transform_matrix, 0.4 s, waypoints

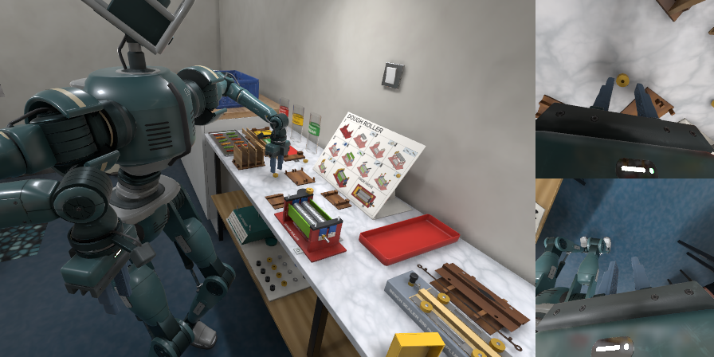R 270 -346 174, 0 1 -100, 26 -96 -1, 25. L 217 496 41, 0 0 -100, 28 96 0, 37. Base. Camera 623 -551 597, -34 81 -48, 91 41 4
right matrix: 0.965 0.262 0.003 0.270 0.262 -0.965 0.011 -0.346 0.006 -0.010 -1.000 0.174; gripper: 0.025
left matrix: -0.959 0.283 0.002 0.217 0.283 0.959 -0.001 0.496 -0.002 -0.001 -1.000 0.041; gripper: 0.037
base: 0.000 0.000 0.000

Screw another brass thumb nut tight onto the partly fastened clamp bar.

right matrix: 0.965 0.262 0.003 0.270 0.262 -0.965 0.012 -0.346 0.006 -0.010 -1.000 0.174
left matrix: -0.954 0.299 0.004 0.215 0.299 0.954 0.000 0.492 -0.004 0.001 -1.000 0.015
